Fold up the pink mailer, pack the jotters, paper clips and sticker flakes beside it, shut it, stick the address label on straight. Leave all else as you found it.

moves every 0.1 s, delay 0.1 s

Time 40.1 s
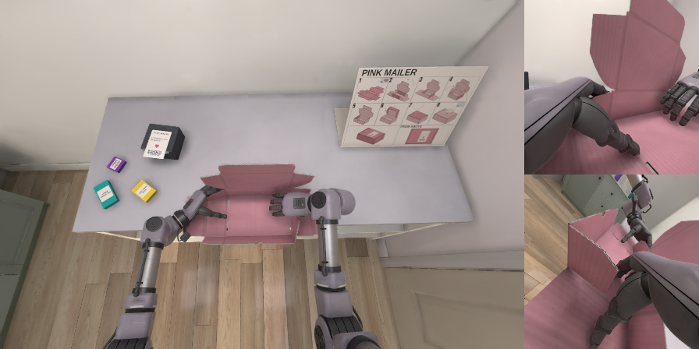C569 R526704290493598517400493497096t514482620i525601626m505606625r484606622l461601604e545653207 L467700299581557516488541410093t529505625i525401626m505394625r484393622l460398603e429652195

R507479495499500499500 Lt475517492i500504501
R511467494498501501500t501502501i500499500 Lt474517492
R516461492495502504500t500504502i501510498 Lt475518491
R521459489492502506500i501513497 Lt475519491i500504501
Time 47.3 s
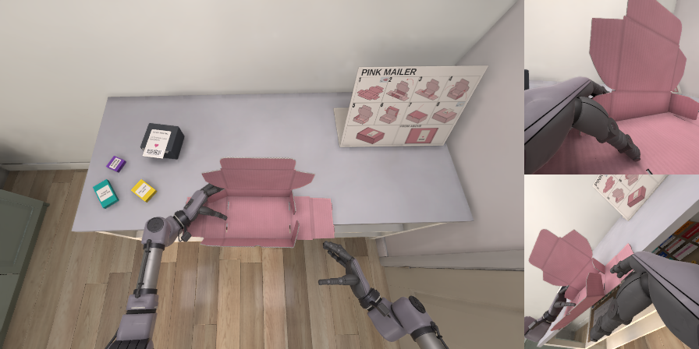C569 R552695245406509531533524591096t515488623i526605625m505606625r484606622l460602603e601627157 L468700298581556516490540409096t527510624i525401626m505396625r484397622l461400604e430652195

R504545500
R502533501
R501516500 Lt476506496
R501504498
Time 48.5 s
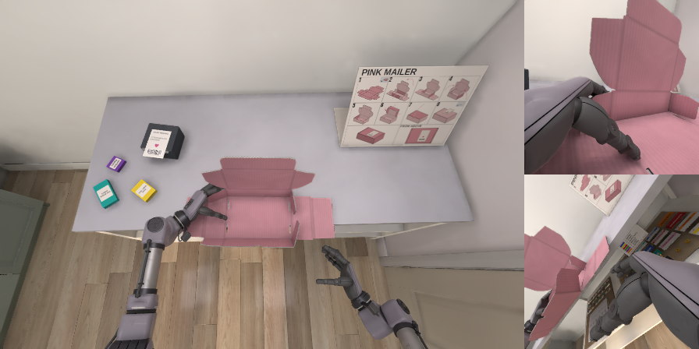C569 R554711245406506535535526590096t515488623i526605625m505606625r484606622l460602603e593635164 L468700298581557515490540409096t527510624i525401626m505396625r484397622l461400604e430652195

hold
R500500501
R500500511
R500501523 Lt477504497
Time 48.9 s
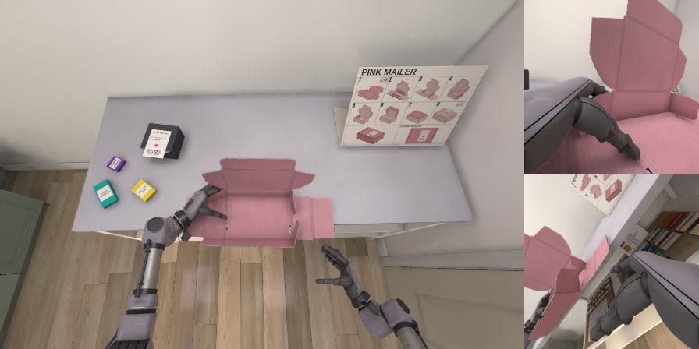C569 R554711246406506534535526590096t515488623i526605625m505606625r484606622l460602603e593636165 L468700298581556516490540409095t527509624i525402626m505396625r484397622l461400604e430652195

R500502529500501500500
R500500526
R500487516
R500473505 Lt477503497
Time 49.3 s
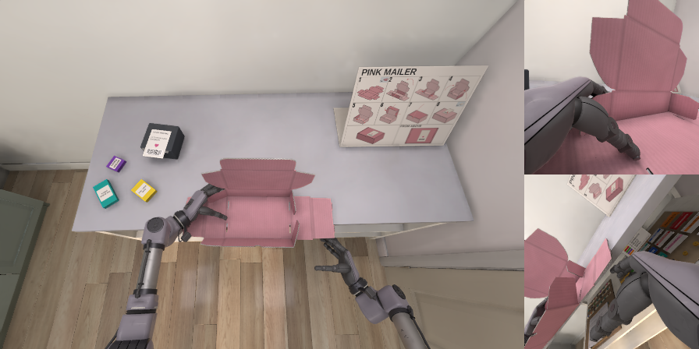C569 R553710258407506535536526590096t515488623i526605625m505606625r484606622l460602603e593638169 L468700298581557516490540409095t528509624i525403626m505396625r484397622l461400604e430652195

R498466498
R494464498
R490466498502499498500
R488469499505498495500
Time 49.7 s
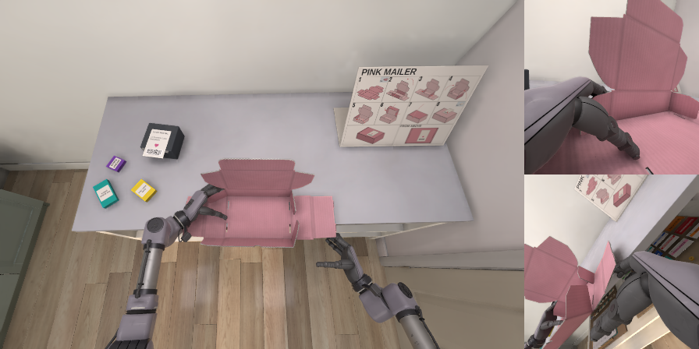C569 R552697258407507535536526590096t515488623i526605625m505606625r484606622l460602603e599631162 L468700298581556516490540409094t528508624i525402626m505396625r484397622l461400604e430652195

R490479501512495489500 Li500504501
R493489502518491482500
R494494504522490479500
R494496505523490478500i500502499
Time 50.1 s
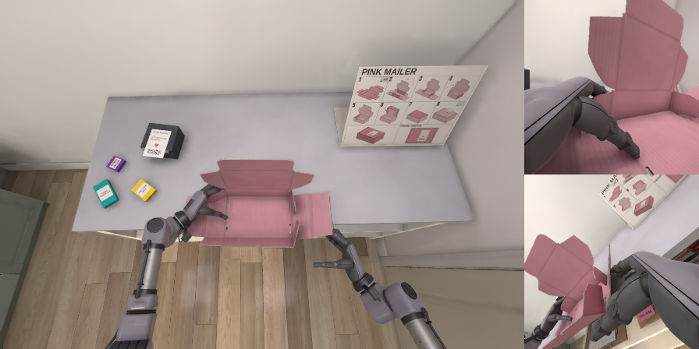C569 R548689259406519529530502595096t515488623i526604625m505606625r484606622l460602603e601630162 L468700298581556516490540409093t528508624i525402626m505396625r484397622l461400604e430652195

R491497507523491479500
R489496509524492479500
R484494510524493479500i501505498
R482491509523495479500
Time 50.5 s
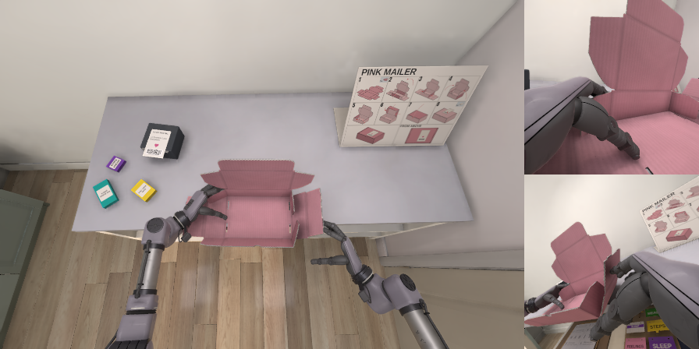C569 R544688262412538528513463592096t515488623i526602625m505606625r484606622l460602603e599633165 L468700298581556516490540409093t528508624i525403627m505396625r484397622l461400604e430652195

R479488507521498479500i501506498
R480487504516500482500i501507498
R486491501509500489500
R495496499503500496500
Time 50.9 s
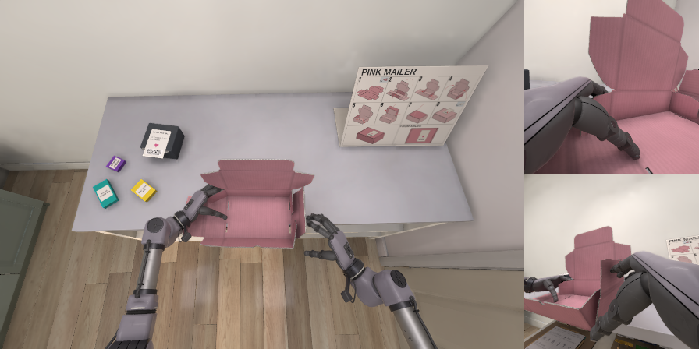C569 R536684266424552538497438579096t515488623i526607624m505606625r484606622l460602603e593635162 L468700298581556516490540409093t528508624i525403627m505396625r484397622l461400604e430652195

hold
hold
R489503495500501500500 Li500503501
R478505492501502500500
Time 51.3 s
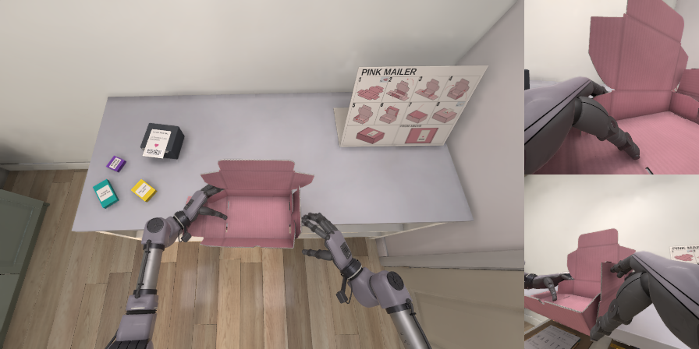C569 R535684266424553538496438578096t515488623i526607624m505606625r484606622l460602603e590635161 L468700298581556516490540409094t528508623i525403627m505396625r484397622l461400604e429652195

R473505498501501499500i500502499 Lt477503497
R477503508502499496500 Li500503500
R483502518503498496500i500499500 Li500502500
R487502523502497496500 Li500501500
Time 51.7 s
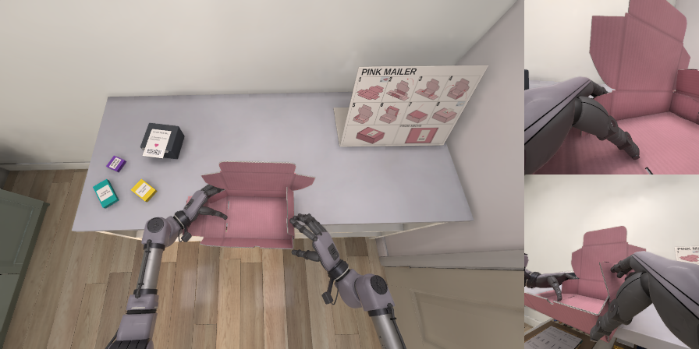C569 R525685267426554541495436576096t515488623i526605624m505606625r484606622l460602603e575640160 L468700298581557516490540409093t527508623i525404627m505396625r484397622l461400604e430652195

R489504522501495493500
R489506517501493489500i501505498 Lt477506497
R492509509500490485500 Lt477505497
R496510503498488482500t500502501i501506498
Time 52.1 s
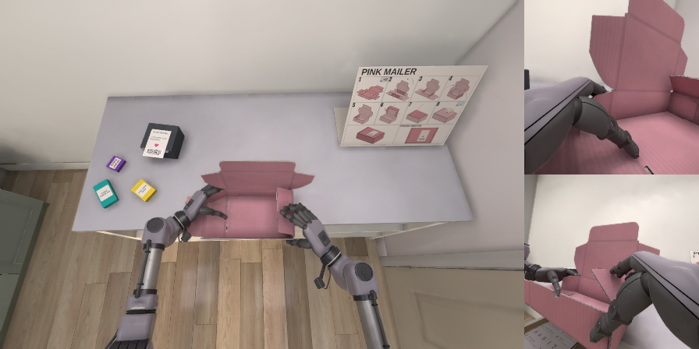C569 R521687275429561536482435574096t515486623i526604625m505606625r484606622l460602603e566645166 L467701298581556516490540409092t528506624i525402626m505396625r484397622l461400604e430652195

R497511501495488479500
R497511499493489479500i500502499
R500510498494488479500i500499500 Lt476507497
R504508497497486480500t498501500i500498501 Li500503501
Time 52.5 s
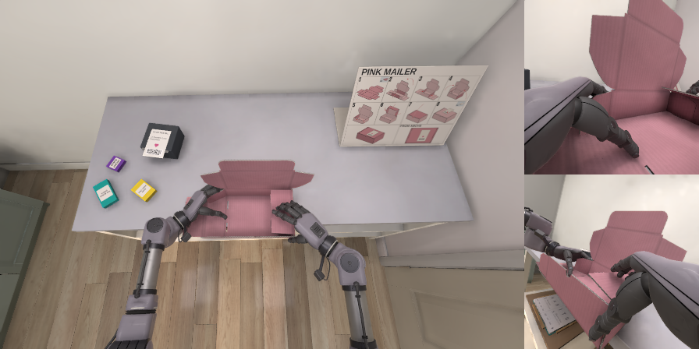C569 R520692275445580521454449572096t516488623i526607624m505607625r484608621l460602603e555647171 L467701298581556516490540409092t528506624i525402626m505396625r484397622l461400604e430652195

R507506497499483481500t499500500r500498501
R508506497500482482500r500497501 Lt476505496
R509506499500481484500t500499500
R509506502501479486500r500496501 Li500501500
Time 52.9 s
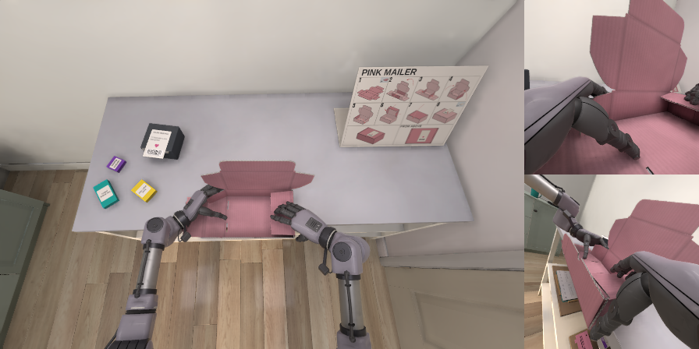C569 R523694274464593511427465559096t515488623i526606624m505607625r484609621l460602603e552650179 L467700298581557516490540409093t527508624i525403627m505396625r484397622l461400604e430652195

R509505505501478489500r500495501 Lt477504497
R509504507500478489500
R507504509499478489500r500496502 Li500501500
R506503510498478489500 Li500501500
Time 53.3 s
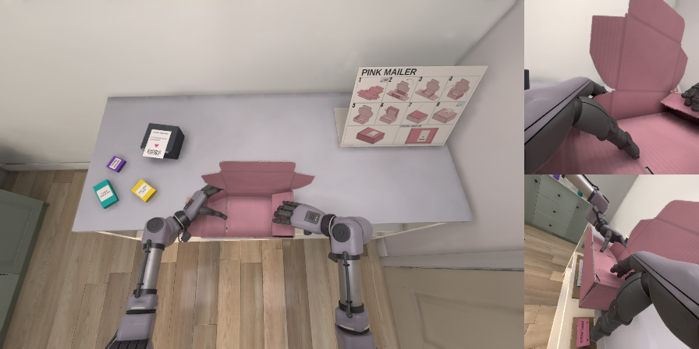C569 R527696277477597504408477533096t515488623i526606624m505607625r484606621l460602603e553653192 L468700298581557516490540409093t527507624i525403626m505396625r484397622l461400604e430652195

R505503510497482488500
R504503509497486488500
R502504508497488488500
R503503507497490489500r500499500
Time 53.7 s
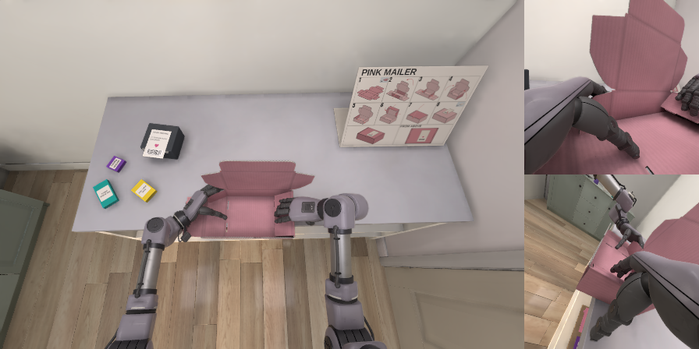C569 R530697281492600497401493509096t515488623i526606624m505607625r484605622l460602603e547653206 L468700298581557516490540409092t528507624i525403626m505396625r484397622l461400604e430652195

R502502504498494492500
Li500502501
Rm500499500r500501500
hold
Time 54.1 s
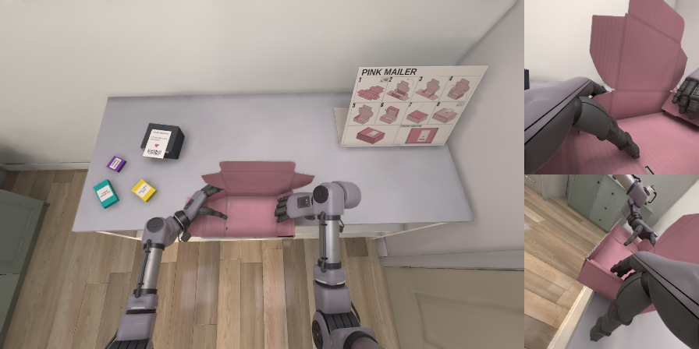C569 R530697283502600495400502501096t515488623i526606624m505607625r484605622l460602603e543652210 L468700298581557516490540409093t527507624i525402626m505396625r484397622l461400604e430652195

hold
hold
Rt502514502m500501501l502493504 Li500502500
Rt503522502i499492502m500501500l502489505
Rt505536502i498481504l503485506 Li500501500
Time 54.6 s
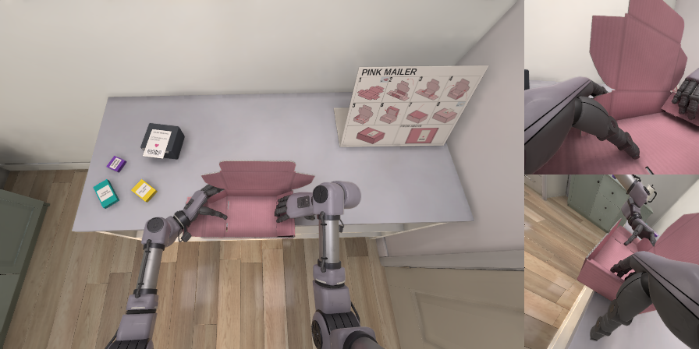C569 R530697283502600495400502502096t515491624i526606624m505607625r484606622l461600604e543652210 L468700298581557516490540409093t527508624i525402627m505396625r484397622l461400604e430652195

R501501499t505540497i500501500m500498500r500498500l503485505
Rt505538494i500499500m500485501r501490501l503486503
Rt505534490i499495501m500481502r502481503l503487502
Rt503522492m500484502r502481502l503488502
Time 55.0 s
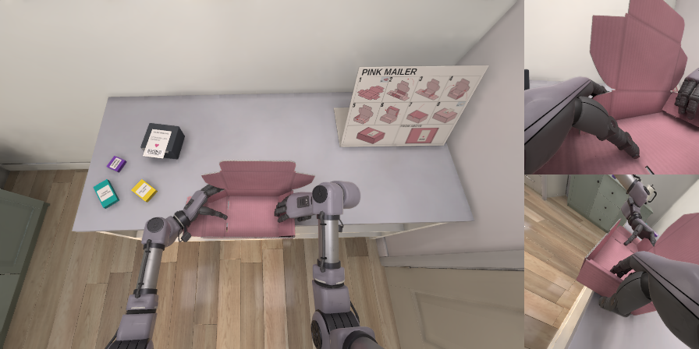C569 R530697283502600495400502501043t522542622i525601626m505599626r485599623l464584610e543652210 L468700298581557516490540409093t528507624i525402626m505396625r484397622l461400604e430652195

Rt502516493m500489503r502482500l503484501
Rt503520489i500498500m500489502r502482499l503484501 Li500502501
Rm500488501r502482498
Rm500486500r502482497
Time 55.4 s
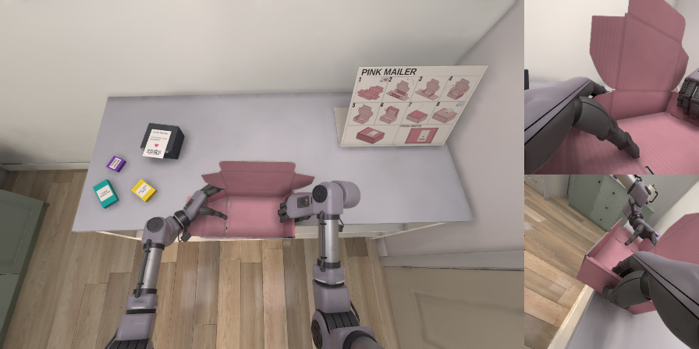C569 R530697283502600495400502501024t524550620i525594627m505585629r486583624l466577612e543652210 L468700298581557515489540409093t527507624i525401626m505396625r484397622l461400604e430652195

Rm500485499r502482497l502491500
Rm500485498r501483496 Li500502500
Rt501518489m500484496r501484496l501494500 Li500501500
Li500499500
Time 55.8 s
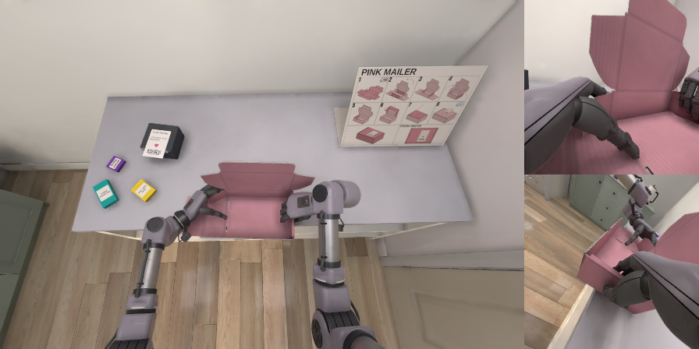C569 R531697283502600495400502500015t525552619i525594627m505571629r487570623l467570612e543652210 L468700298581557516489540409093t527507624i525402627m505396625r484397622l461400604e429652195

Rm500486497r501489499l501494500
R500501499501502501500l501494500
R500501499504501503500r501490499l501493499 Li500501500
R501502499506501505500t501519488l501493499 Li500500499
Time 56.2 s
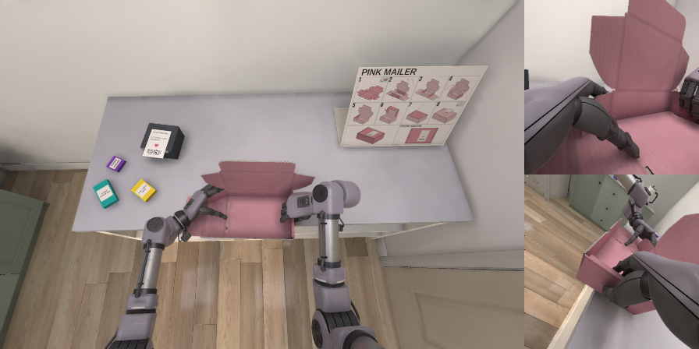C569 R530697283501600495400501500015t525551620i525594627m505569630r487569625l468568612e544652209 L468700298581557516489540409094t527507624i525399626m505396625r484397622l461400604e430652195

R501502499507501506500l501493499
R500502499508502506500l501492499
R500502500509502506500 Li500500501
R500502500509502506500 Li500503501
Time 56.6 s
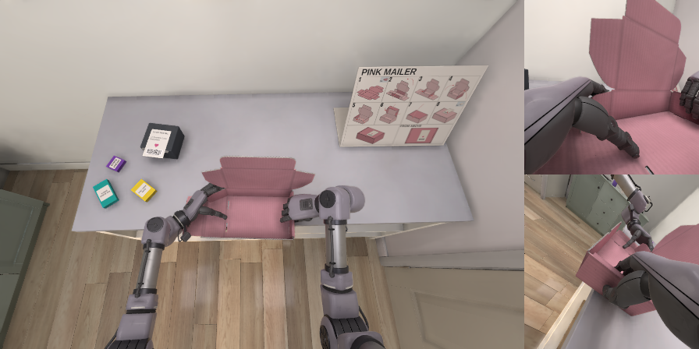C569 R530698283493600504400493499015t525552619i525594627m505569630r487568625l468568612e549653205 L468700298581557515489540409094t527507624i526399625m505396625r484397622l461400604e429652195

R500501501509502506500
R499501501510502506500 Li499506501
R499502501510502507500
R499502501509503506500 Li500505502
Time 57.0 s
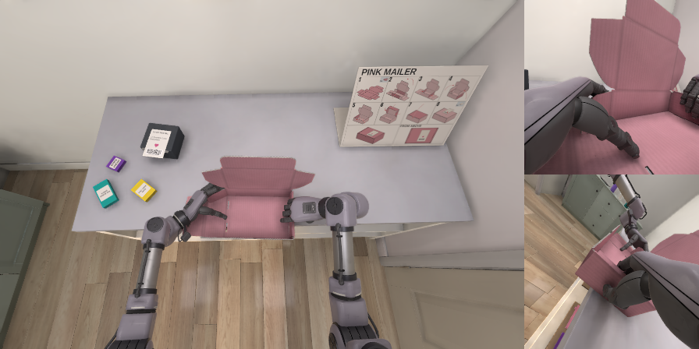C569 R531699283486598513401486496013t526553618i525594627m505569630r487568625l467569612e554654202 L468700298581557515489540409094t527507624i525400626m505396625r484397622l461400604e429652195

R499501501507503504500t500517490
R498501501t500516491l502489499 Li499507502
hold
Li499507501
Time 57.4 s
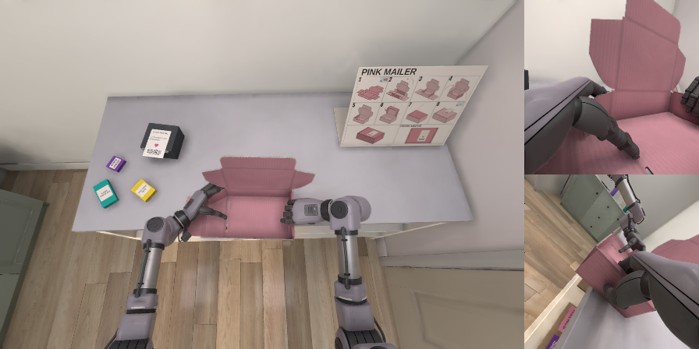C569 R531699283483597517402484494013t526553617i525594627m505569630r487568625l467569612e556654201 L468700298581557516490540409095t527508624i525400626m505396625r484397622l461400604e429652195

hold
Li500504501
Li500504501
hold
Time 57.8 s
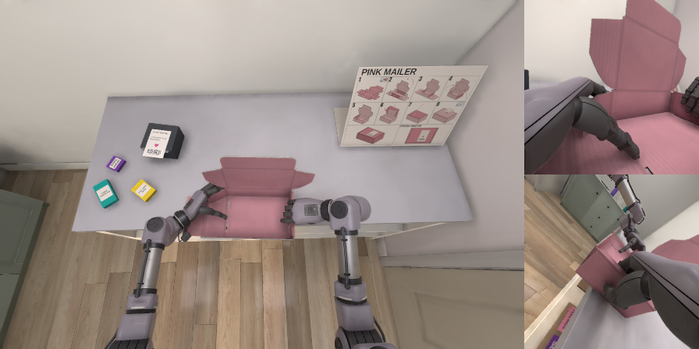C569 R531699283483597517402484494013t526553617i525594627m505569630r487568625l467569612e556654201 L468700298581557516490540409094t527508624i525401626m505396625r484397622l461400604e429652195

R498500502500505500500
R497500502496505497500
R497500503493505495500
R497501502492505494500 Li499505501
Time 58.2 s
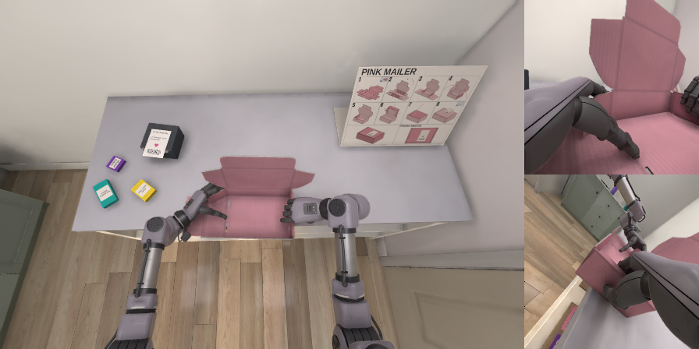C569 R530698284487598511401487496014t526552618i525594627m505568630r487568625l468568612e552653204 L468700298581557516490540409094t527508624i525402626m505396625r484397622l461400604e429652195

R498501502491504494500
R498502502490504493500 Li499505501
R499506502489504494500r501491498
R499510502489503496500 Li499505501
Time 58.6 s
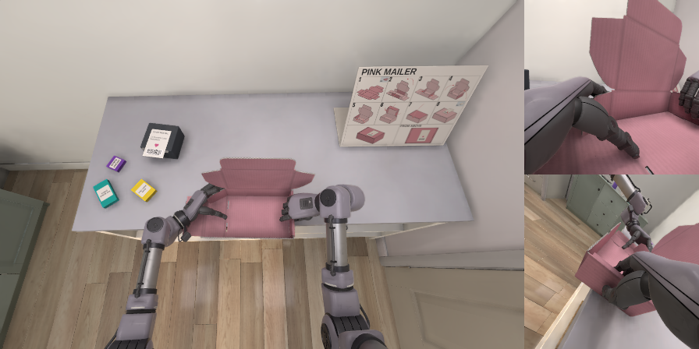C569 R530698284495600500400495498015t526550619i525594627m505568630r487567625l468567612e548653209 L467700298581557516490540409093t527507624i525402626m505396625r484397622l461400604e429652195

R500511501491503498500r501490499
hold
Li499505501
hold
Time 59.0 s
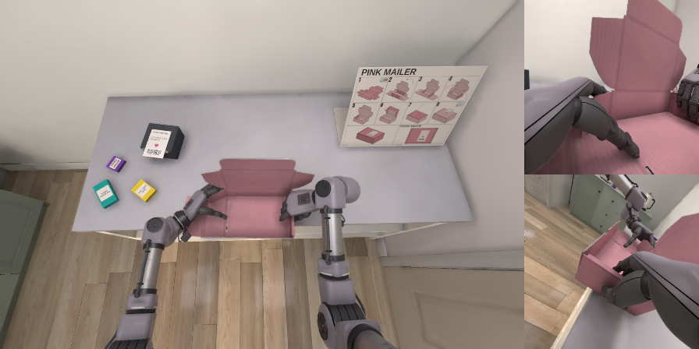C569 R530699284497600491400496498016t527550620i525594627m505567629r488566626l468566611e547652214 L467700298581556516490540409092t527507624i525403626m505396625r484397622l461400604e429652195

Li499505501
hold
hold
R500512498499504498500t494503499i500505499m500490496r501488496l502489498
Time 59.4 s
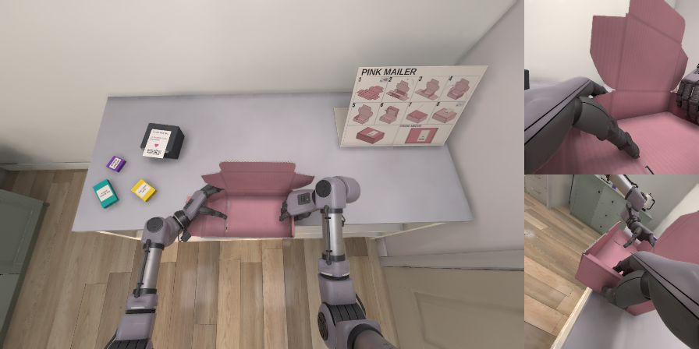C569 R530698284496600491400496498016t527550620i525594627m505567629r488566626l468566611e547652214 L467700298581556516490540409092t527507624i525405627m505396625r484397622l461400604e429652195

R500514498500504498500t488485505i500501499
R501514498t488485505i500497499r501489496 Li500503501
R504511498500503497500i499492499m500495498r501493498
R505505497505503498500i499491500
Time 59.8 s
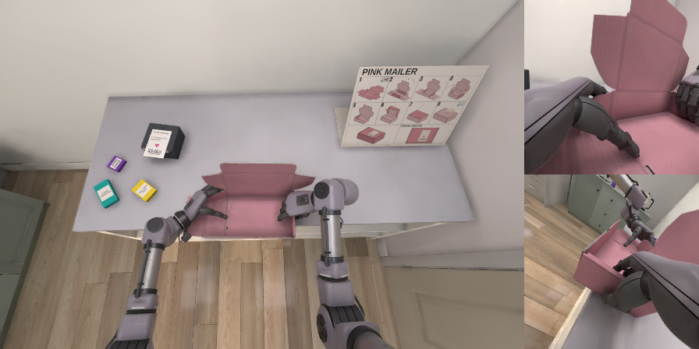C569 R528701285496600493400496500025t516536624i525593626m505561626r488560623l469559610e546652212 L468700298581556516490540409091t528507624i525405627m505396625r484397622l461400604e430652195

R503504496510503500500i499490500r500497499 Li500503500
R502503495513502502500i499490500 Li500502500
R501502496514502502500i499490500 Li500501500
R501505496511502501500i499490500 Li500499500
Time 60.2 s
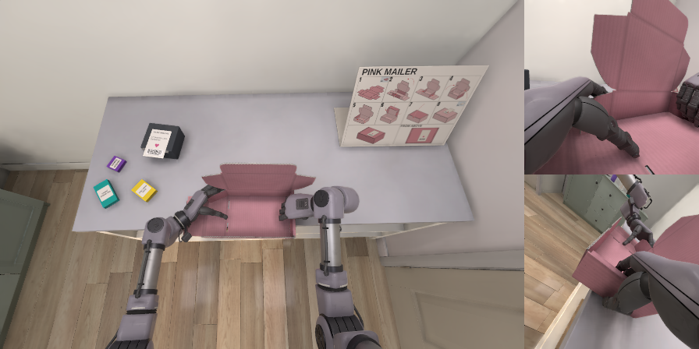C569 R528701284494600508400494501021t515534625i523580626m505560626r488559623l470559610e545653204 L468700298581556516490540409091t528506624i525405627m505396625r484397622l461400604e430652195

R501510496507502501500t500501500i500496500r500500499l500499499
R501514496t500493500i499491500m500508500r499506499l498509499
R502516495t500491500i500495500m500509500r499513499l497516499
R502517495i499494500m500508500r499510500l498511499
